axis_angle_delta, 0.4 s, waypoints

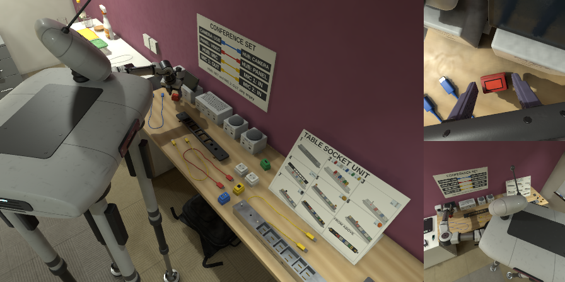R 847 -76 41, 33 -6 -94, -20 -98 -1, 58. Base. Camera -548 -526 1007, 72 12 -68, 16 -99 0

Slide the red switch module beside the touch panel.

position: 0.0 0.0 -0.1; gripper: 1.8
